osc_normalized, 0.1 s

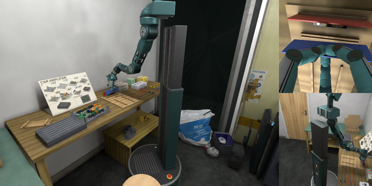R 357 -386 929, 11 7 -99, -98 -13 -12, 0, tips 0 -7 151, 6 4 152, -9 5 153. Base. Camera 389 1072 1422, -20 -91 -35, -98 22 0

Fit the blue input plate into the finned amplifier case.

[0.008, 0.011, 0.082, -0.057, -0.020, 0.105, 1.00, 0.000, 0.000, 0.000, 0.000, 0.000, 0.000, 0.000, 0.000, 0.000, 0.000, 0.000, 0.000]
